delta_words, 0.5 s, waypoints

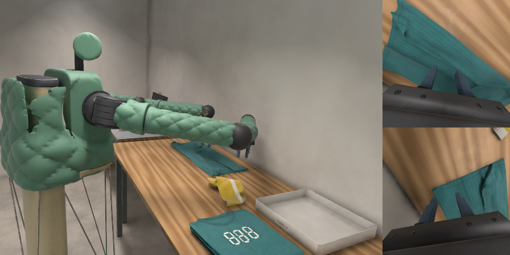R 333 544 1642, -7 100 -4, -95 -8 -29, 45. L 117 516 1755, 0 100 0, -74 0 68, 43. Base. Camera 644, 1 23 97, 100 -5 0

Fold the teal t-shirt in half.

R right 12 down 15 away 8 tipaway 1 ccw 3 tipright 2 close 3 L right 10 down 21 near 74 ccw 25 B500500500
